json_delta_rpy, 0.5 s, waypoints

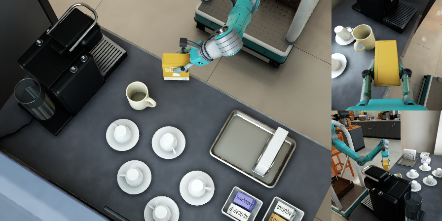R 1029 1 139, 34 -62 -71, -88 -48 0, 47. Camera 1606 378 1660, -25 -20 -95, -52 86 -5

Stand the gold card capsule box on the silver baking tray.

{"arm": {"position": {"x": 45.7, "y": 177.7, "z": 25.7}, "rotation": {"roll": -0.4, "pitch": 0.2, "yaw": 31.5}, "grip": 0.44}}
